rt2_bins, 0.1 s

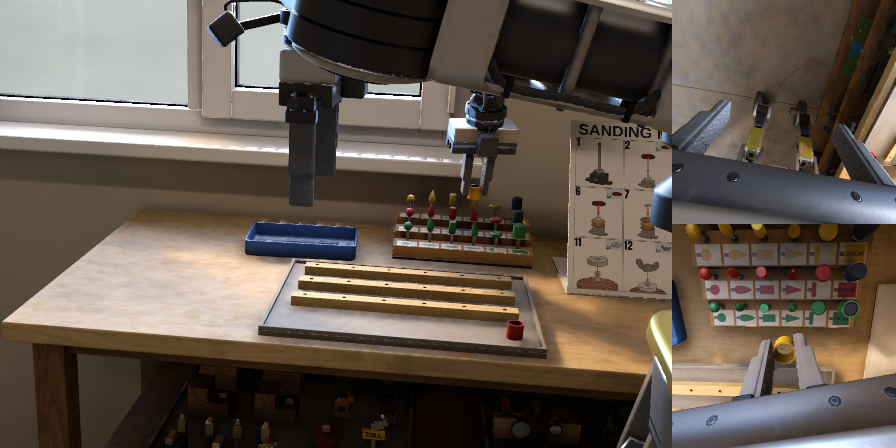R 242 -659 142, 6 -19 -98, -96 -27 0, 22. L 398 64 314, 0 0 -100, 0 -100 0, 110. Base. Camera 259 846 502, 14 -95 -28, -99 -16 4

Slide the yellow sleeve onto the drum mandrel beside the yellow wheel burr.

0 118 112 128 128 127 119 213 128 128 128 128 128 128 0 128 128 128
